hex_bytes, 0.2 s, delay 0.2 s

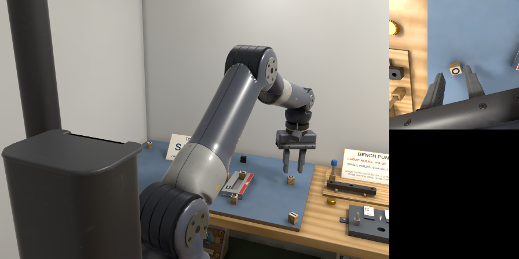R 310 469 1056, 0 100 0, -100 0 -2, 34. Base. Camera 537, 0 31 95, 100 0 0

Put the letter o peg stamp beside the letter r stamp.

7F680B7FF800800800B15800800800
